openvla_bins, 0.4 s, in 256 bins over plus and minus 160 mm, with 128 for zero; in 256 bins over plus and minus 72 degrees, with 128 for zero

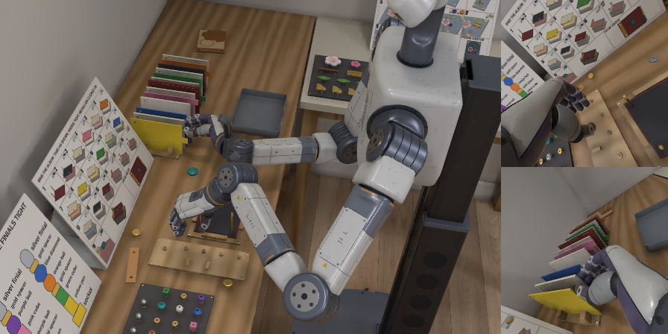R -186 -116 1985, -94 -1 34, 27 -64 72, 10, tips 15 34 124, 21 59 125, 5 59 125, -13 60 122, -28 62 109. L -140 144 1687, -6 75 66, 98 15 -9, 31, tips 15 -24 125, 21 -70 126, 4 -70 126, -12 -70 122, -28 -72 110. Base. Camera 1325, 6 -75 -66

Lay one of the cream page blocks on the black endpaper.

125 128 128 128 128 128 4 129 134 126 128 125 127 128 126 128 128 126 128 129 126 128 128 128 128 128 128 128 82 128 128 128 128 128 128 128 128 128 128 128 128 128 128 128 128 128 128
